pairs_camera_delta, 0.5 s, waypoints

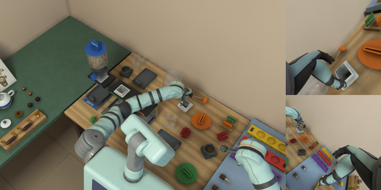R 365 211 1098, 0 60 80, 58 -65 49, 74, tips 13 -4 104, 18 83 105, 3 82 105. L 241 27 1705, 1 59 81, -68 59 -43, 66, tips 13 0 105, 18 -78 106, 3 -79 105. Base. Camera 1478, -1 -60 -80

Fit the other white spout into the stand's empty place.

R: position x=+0 y=+0 z=+0 grip=+1 thumb thumb_x=+0 thumb_y=+0 thumb_z=+0 index index_x=+0 index_y=+0 index_z=+0 middle middle_x=+0 middle_y=-1 middle_z=+0 | L: position x=-1 y=+23 z=+28 rotation rx=-0.1 ry=+0.1 rz=+0.0 grip=-1 thumb thumb_x=+0 thumb_y=+0 thumb_z=+0 index index_x=+0 index_y=+0 index_z=+0 middle middle_x=+0 middle_y=+0 middle_z=+0 | base forward=+0 left=+0 turn_left=+0.0
